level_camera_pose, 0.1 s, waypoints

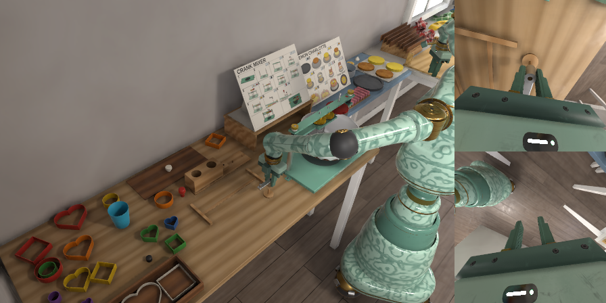R 1001 824 1568, -1 100 -1, 3 1 100, 31. L 179 1047 1040, 0 100 0, 68 0 -73, 21. Base. Camera 1943, 0 65 76, 100 0 0
R750706642499600499503501600031 L545762510500600500568500427021 B500500500

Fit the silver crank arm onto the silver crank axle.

L548745514500600499568500427000
